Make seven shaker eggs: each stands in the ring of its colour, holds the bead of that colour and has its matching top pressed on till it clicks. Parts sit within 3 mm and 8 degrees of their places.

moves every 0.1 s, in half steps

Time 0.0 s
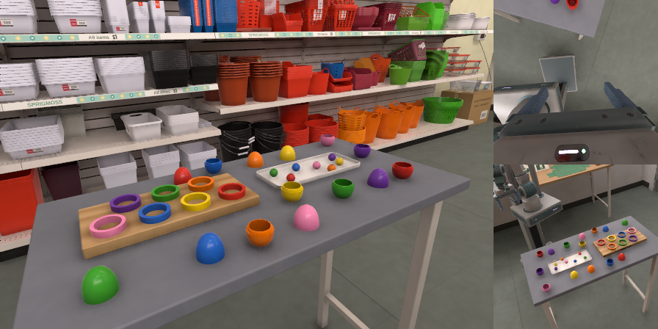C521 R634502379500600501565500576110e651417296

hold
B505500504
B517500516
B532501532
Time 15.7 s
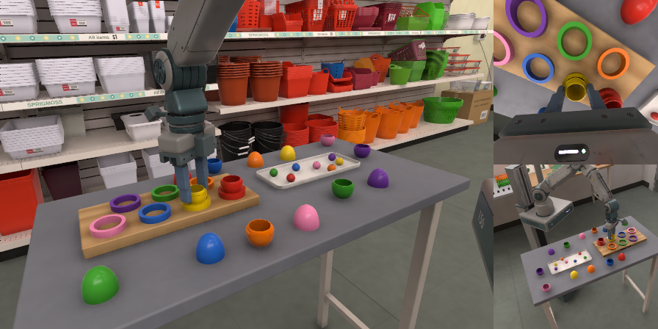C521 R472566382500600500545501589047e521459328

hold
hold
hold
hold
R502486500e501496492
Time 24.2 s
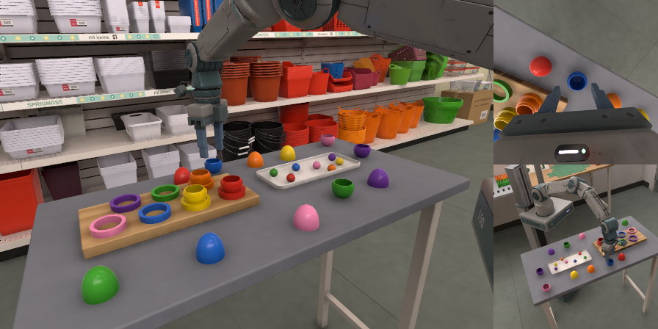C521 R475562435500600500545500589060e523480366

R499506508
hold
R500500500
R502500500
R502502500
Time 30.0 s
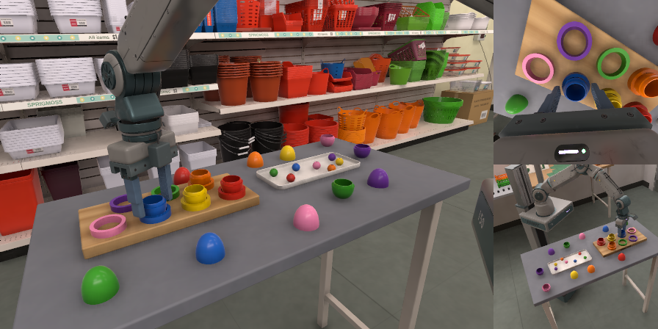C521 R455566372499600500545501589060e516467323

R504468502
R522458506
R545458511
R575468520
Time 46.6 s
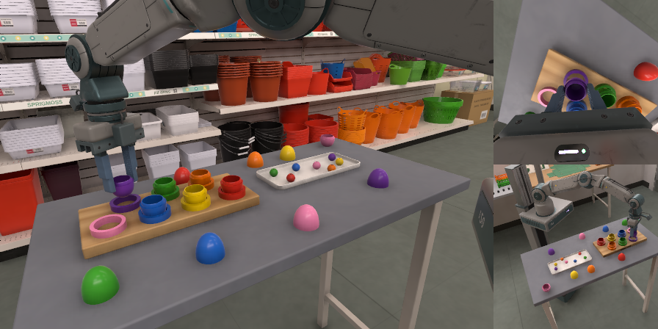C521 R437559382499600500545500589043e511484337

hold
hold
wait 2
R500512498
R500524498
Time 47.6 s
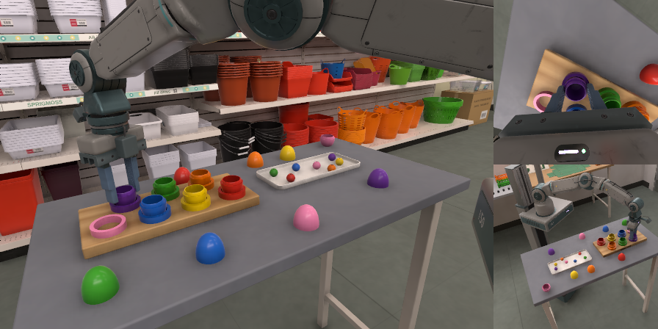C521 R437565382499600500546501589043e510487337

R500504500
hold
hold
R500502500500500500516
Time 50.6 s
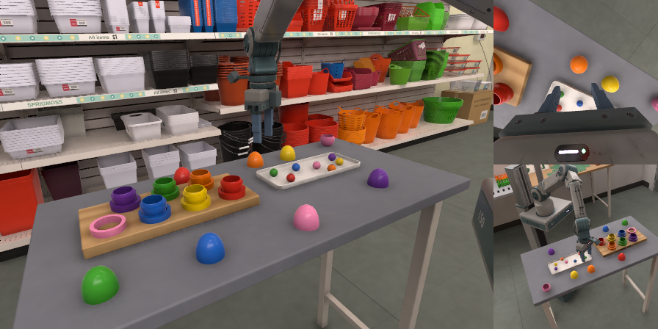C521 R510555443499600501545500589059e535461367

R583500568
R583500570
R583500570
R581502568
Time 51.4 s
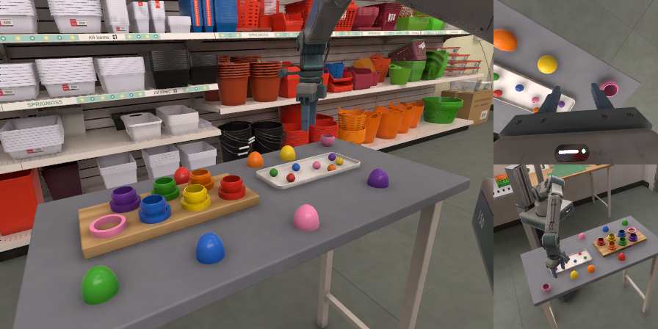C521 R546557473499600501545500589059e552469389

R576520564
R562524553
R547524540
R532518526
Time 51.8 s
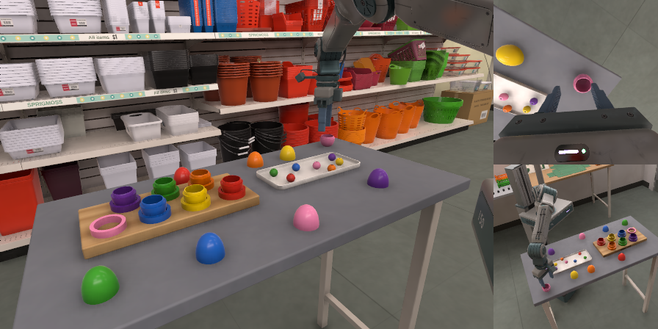C521 R560561484499600501545500589059e561478399

R519512515
R508506507
hold
hold
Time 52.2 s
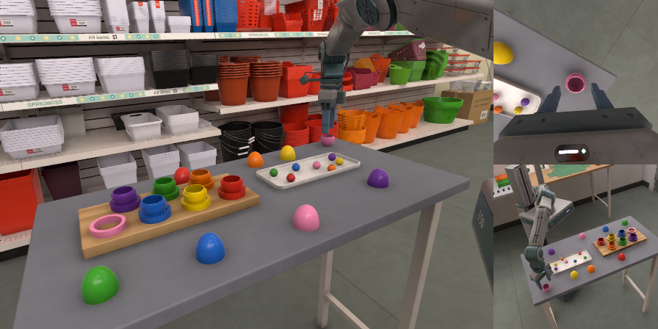C521 R562563486499600501545499589059e563481401

hold
R500512500
R500526500
R500534500
R500532500
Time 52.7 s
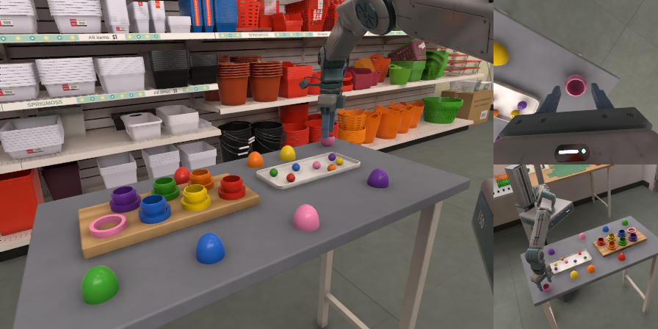C521 R562567486500600501545499589059e563483402

R500524500
R500514500
R500506500
R500502500
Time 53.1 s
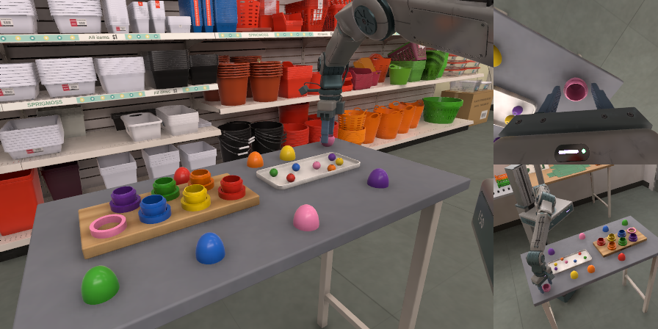C521 R562571486499600501545499589059e563485402

hold
hold
R500500500500500500482
hold
hold
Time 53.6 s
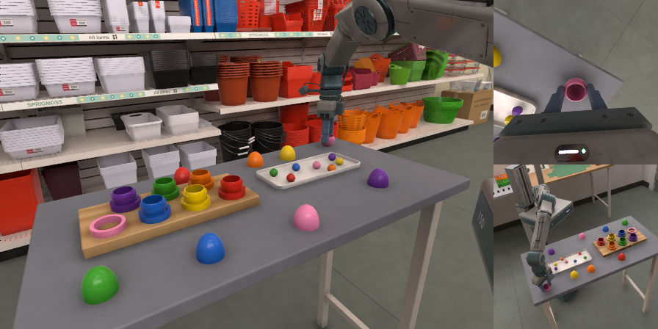C521 R562571486499600501545499589044e563485402

hold
R500496500
R500482500
R500462498
R493436491
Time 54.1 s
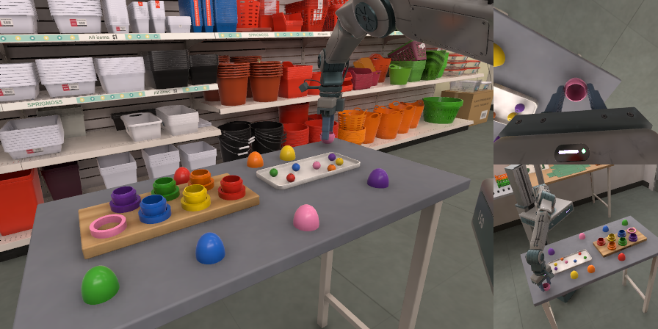C521 R562567486499600501545499589043e563482402

R481418483e484452475
R464428465
R448454448
R435480433
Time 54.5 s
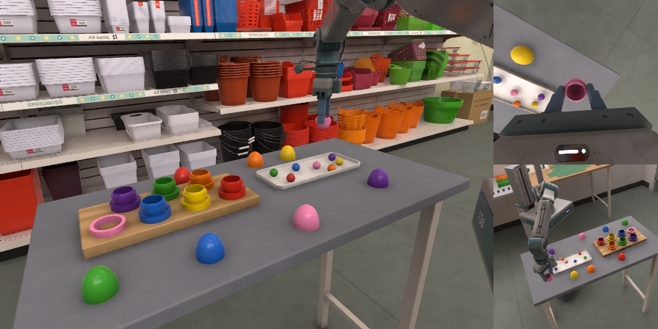C521 R557554481499600501545499589043e558471394

R425494422
R420498418
R420498418e449466436
R420500420
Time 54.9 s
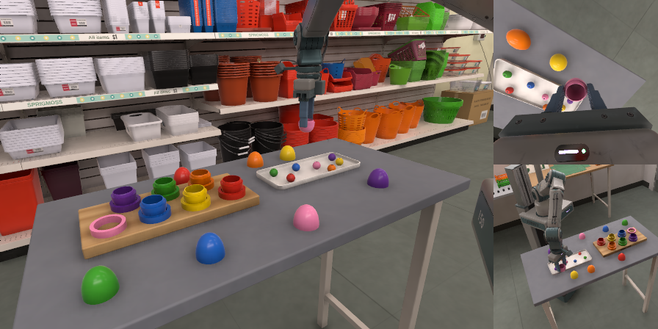C521 R538553463499600501545499589043e547462381

R420500420
R422500420
R422500420
R420500420e464486439
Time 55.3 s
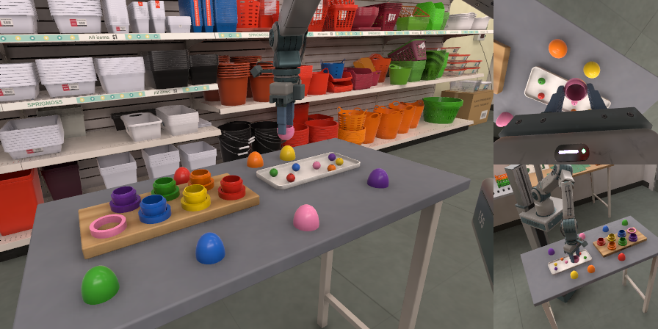C521 R524553448499600501545499589043e540456368

R420500418e464490437
R420498418
R420498420
R420500420
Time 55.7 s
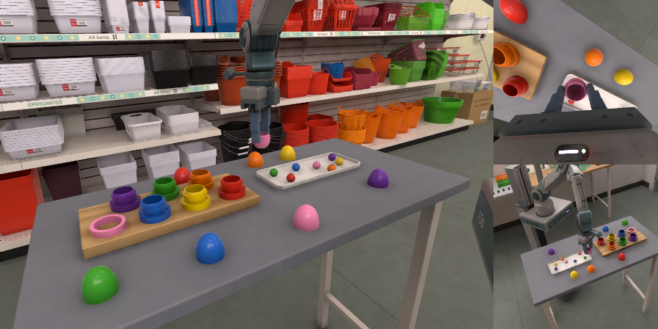C521 R504553428499600501545499589043e533454355

R420502420
R420500418
R420500420e472508444
R420500420
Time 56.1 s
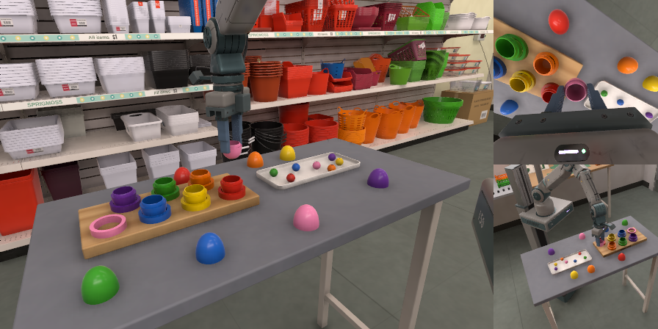C521 R487553411499600501545500589043e528455343

R420500420
R422500420
R420500420
R420500418
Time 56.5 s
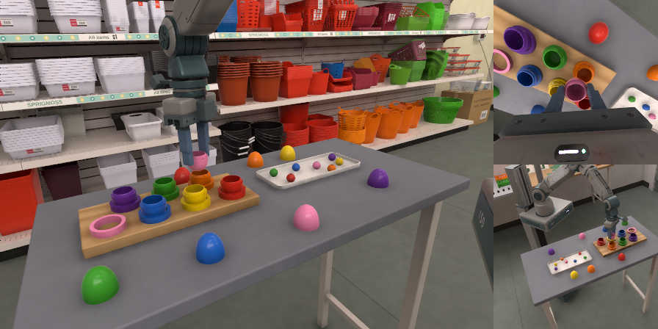C521 R470553394499600501545500589043e523458334

R420500418e475528454
R420500420
R420502420
R421504422
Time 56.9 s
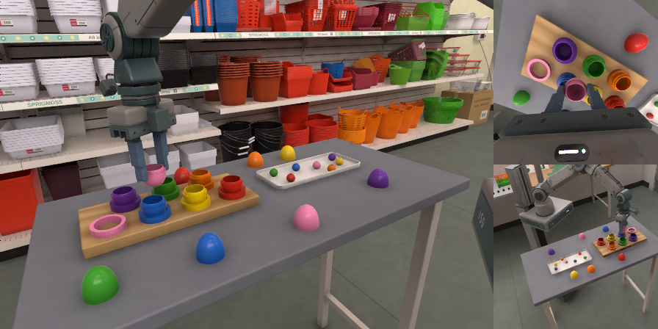C521 R452553377500600500545500589043e518464325

R425508424
R438518437
R455528455
R474530474
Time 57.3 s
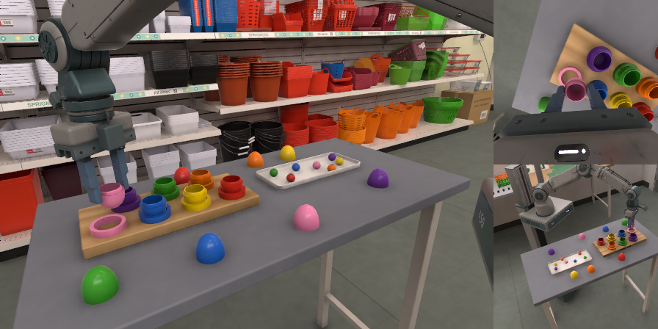C521 R439556363500600501545500589043e513473322

R489524487
R498512498
hold
R500500502
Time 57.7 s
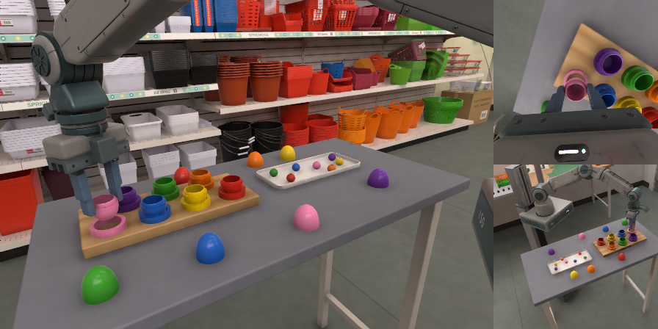C521 R438560362499600500545500589043e512476322

hold
R500502500
R500512500
R500522500
R500524500
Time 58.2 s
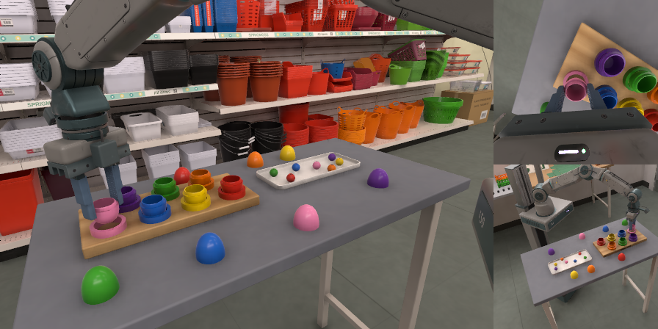C521 R437562362499600500545500589043e512477322

R502520500
R502514500
R500510500
hold
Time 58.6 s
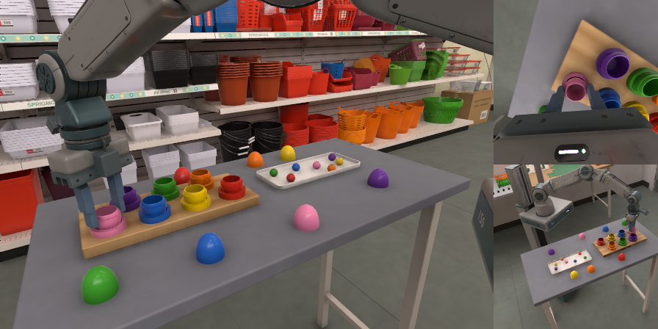C521 R438565362499600500545500589043e511478322

hold
hold
R500500500500500500516
hold
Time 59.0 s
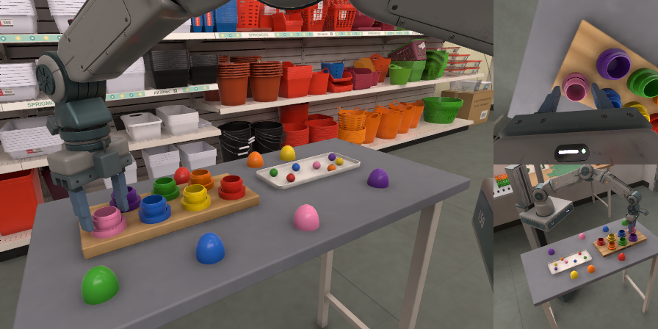C521 R437566362499600500545500589059e511479322

hold
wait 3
R500484502e505496492
R504466504
R519456515
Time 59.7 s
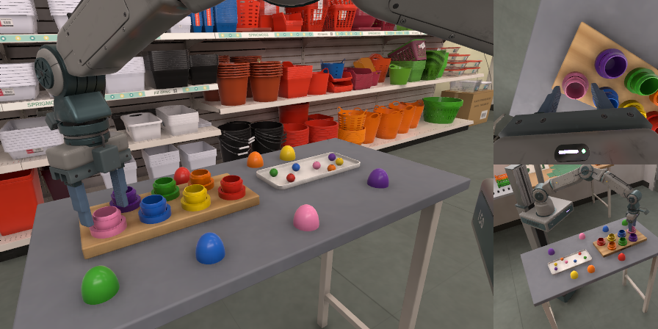C521 R438562362499600500545500589059e512477321

R540458531
R562468553
R579480566
R587492573
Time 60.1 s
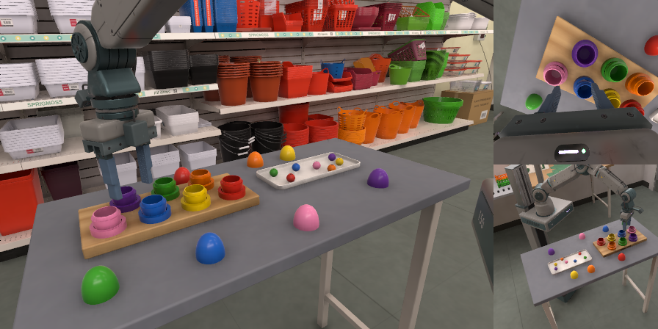C521 R450556372499600500545500589059e517466323

R589498575e524458522
R587500573
R587500573
R587498573
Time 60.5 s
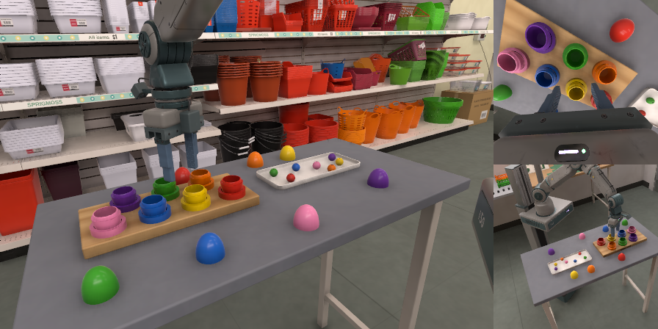C521 R468556387499600500545500589059e522458330

R589498573
R589500573
R587502573e523484540
R587504573e521490542
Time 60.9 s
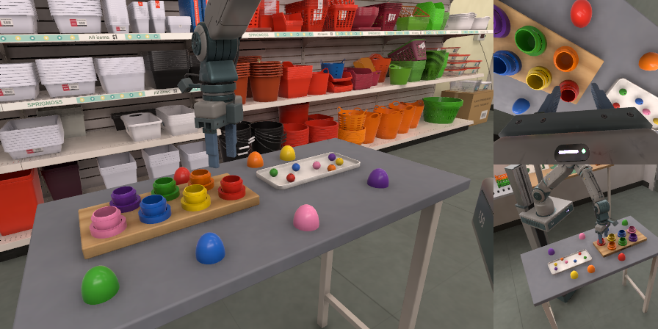C521 R487556403499600500545500589059e528452339

R587510573e521494548
R585520570e518500551
R579528566
R566532555
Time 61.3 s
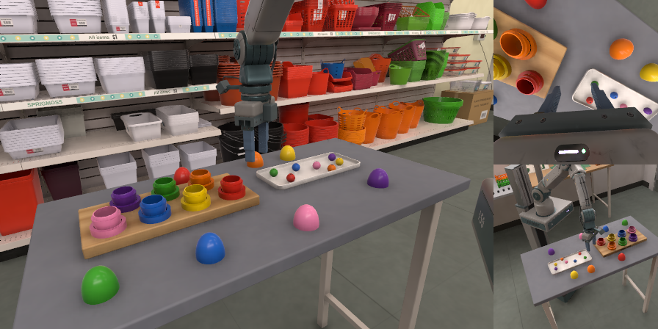C521 R505560418499600500545500589059e532452349

R551530544
R534524529
R521516516
R510508505
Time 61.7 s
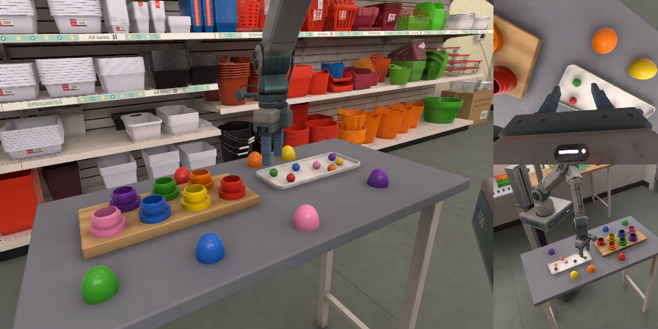C521 R513565424499600500545500589059e534454356

hold
R500500500
hold
R500500500500500500473
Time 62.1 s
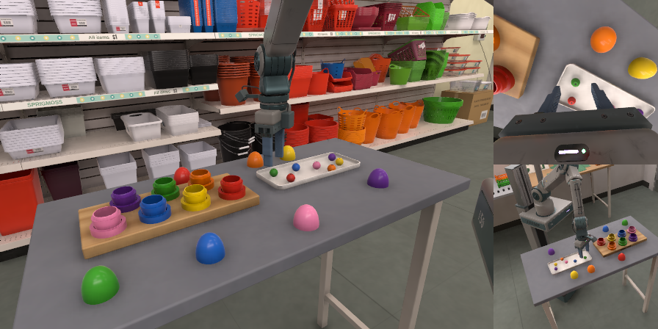C521 R514565425499600501545500589059e534454356

hold
hold
hold
R500502500
R500512500
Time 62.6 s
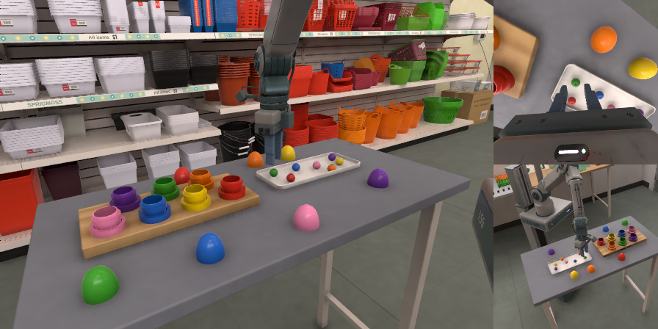C521 R514566424499600501545500589032e534454357

R500524502
R500532502
R500530500
R500522498
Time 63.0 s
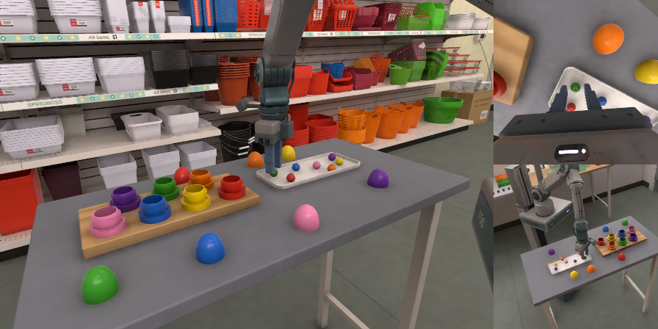C521 R513572425499600501545500589032e533457359

R500514500
R500508500
hold
hold
hold
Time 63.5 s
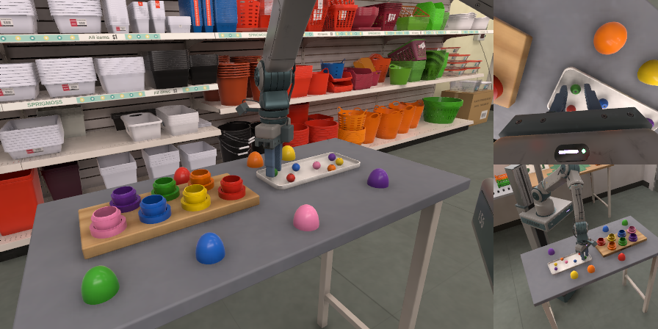C521 R513573425499600501545500589032e532458359

R500498500500500500486
hold
hold
hold
R500492500
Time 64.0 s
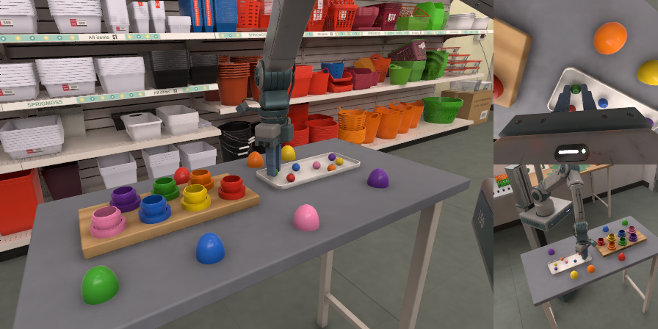C521 R513573425499600501545500589021e532458359

R500476500
R492450495e504478478
R479426488e505470464
R456424475
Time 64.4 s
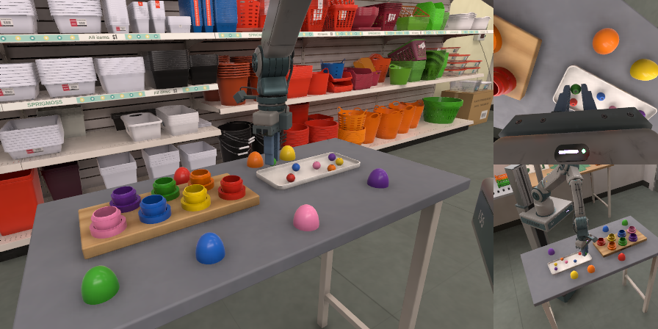C521 R511563424499600501545500589021e533454355

R433438463
R413460456
R405480449
R404494447
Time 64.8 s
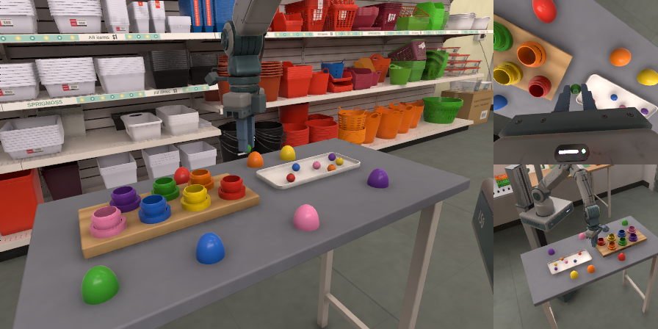C521 R495554414499600501545500589021e530452346

R402500447
R402502447e464536467
R402504447
R404508447
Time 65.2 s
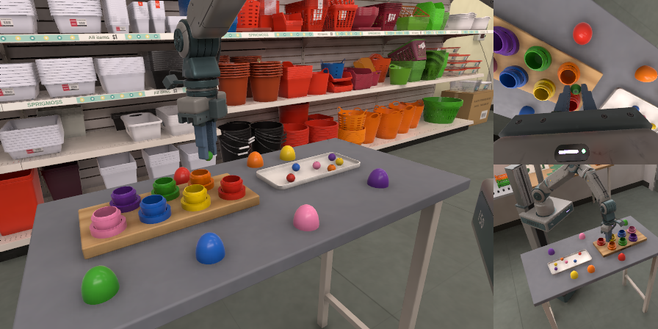C521 R474554403500600500545500589021e523460339

R405512449
R419518456
R438526465
R461528479
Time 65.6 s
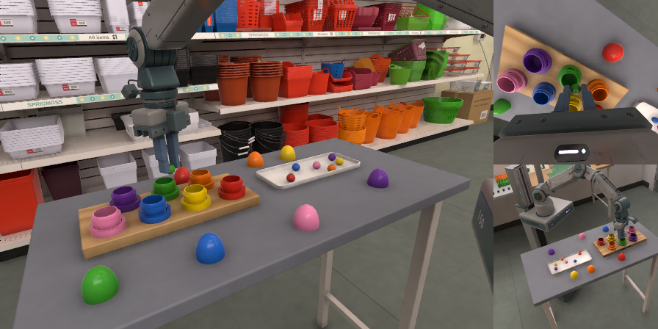C521 R458557394500600500545500589021e517469337

R482526493
R496518500
hold
R502502500
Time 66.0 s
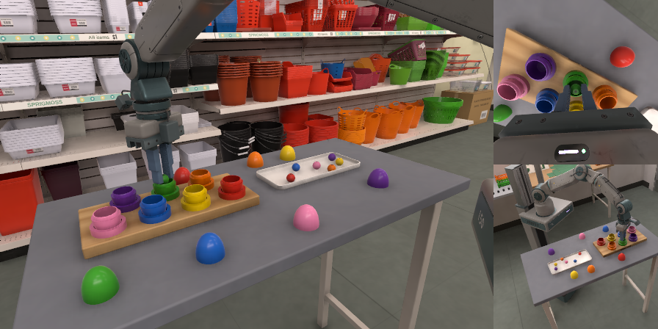C521 R454562393499600500545500589021e516472337

hold
hold
R500498500500500500511
hold
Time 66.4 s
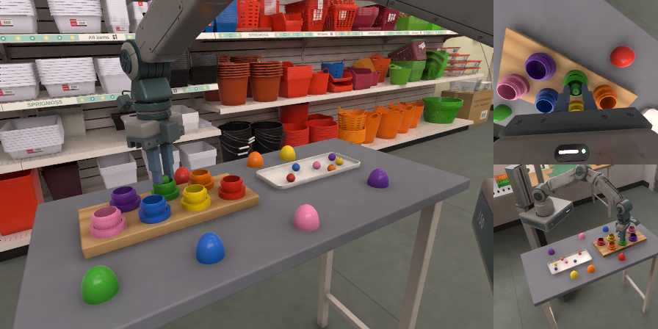C521 R454562393499600500545500589032e516472337

hold
hold
hold
hold
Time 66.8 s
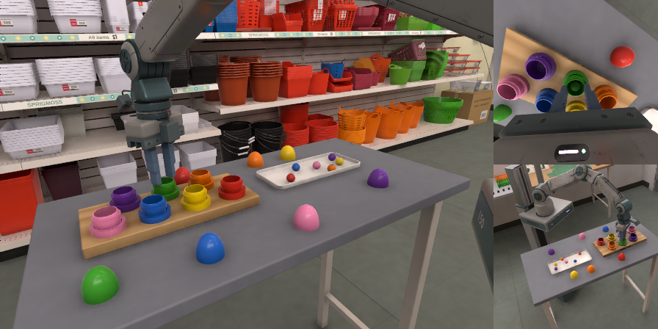C521 R454562393499600500545500589032e516472337

hold
hold
R504488502
R512474505
R539466513500502500500
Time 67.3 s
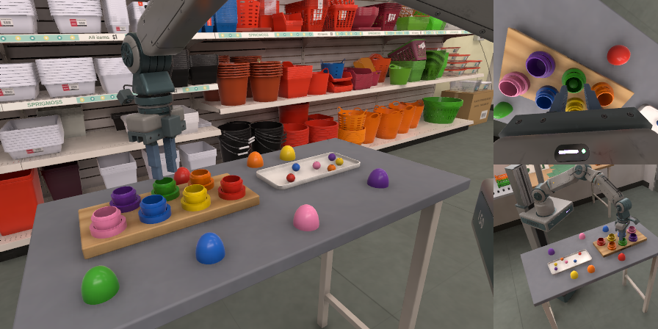C521 R456558393499600500545500589032e517470337

R567470523500506500500e525450492
R588480531500510500500e529446494
R598488533500514500500e530448500
R602494534500516500500e532454506
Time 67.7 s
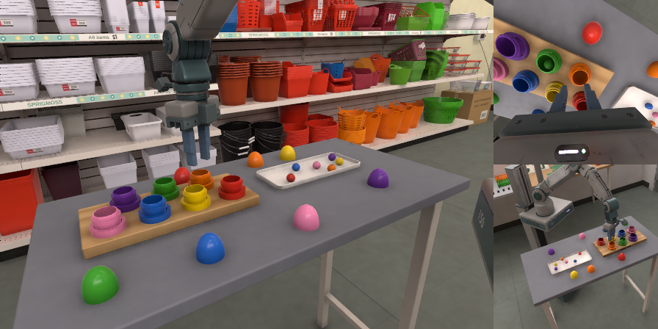C521 R475554400499600500553500585032e523459336

R602498534500518500500e531460510
R602502534500518500500e529466514
R600502533500518498500
R600508535500518498500
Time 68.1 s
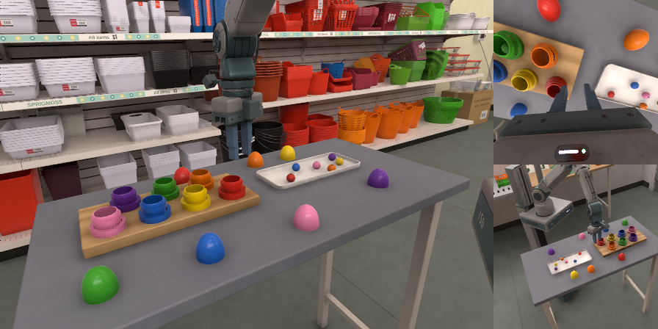C521 R494555406499600500562500578032e529451339

R600514533500518500500
R596524531500516500500
R588530529500514500500
R570534525500510498500
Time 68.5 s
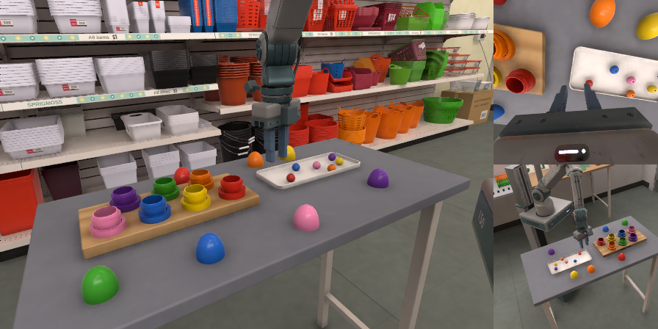C521 R514560412499600501571501570032e534448345

R555532520
R535524511500502500500
R522516506
hold
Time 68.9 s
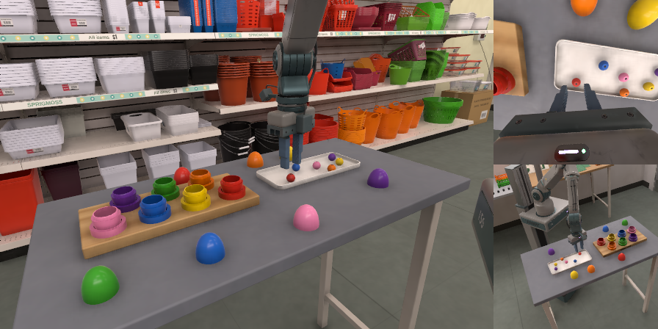C521 R523565415499600501573500569032e536448350

R502502502
hold
hold
R500512500e490512501
R500526500
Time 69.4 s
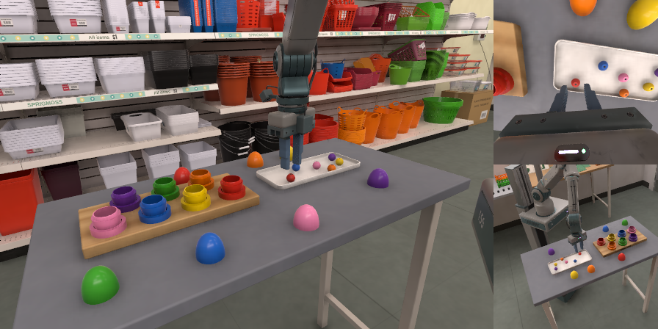C521 R523566416499600501573501569032e535449351

R500534500
R502532500
R500522500
R500514500
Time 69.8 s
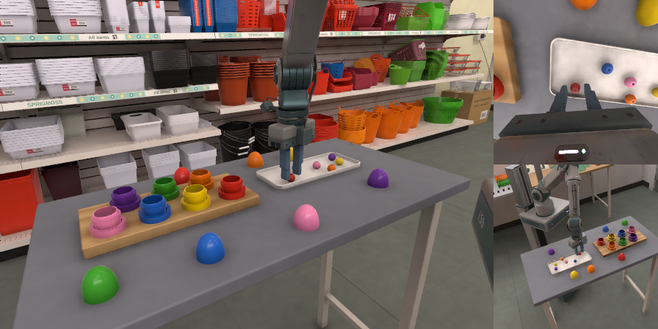C521 R523573416499600500573500569032e533453353

R500506500
hold
hold
hold
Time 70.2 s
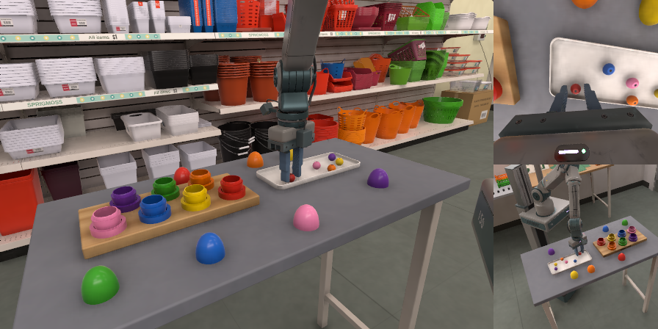C521 R523573416499600501573500569032e533453353

R500500500500500500487
hold
hold
hold
R500492500
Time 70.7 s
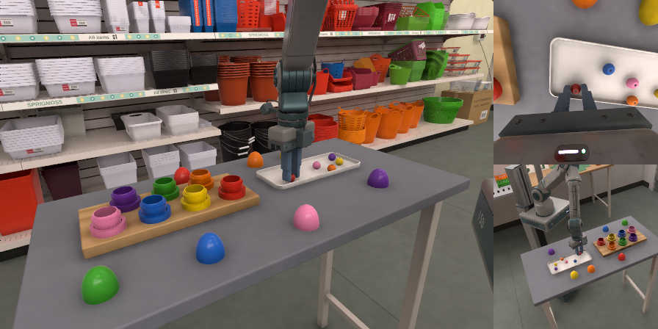C521 R523573416499600500573500569021e533453353

R500476500
R494452498500498500500
R483426489500496500500
R464420475500492500500
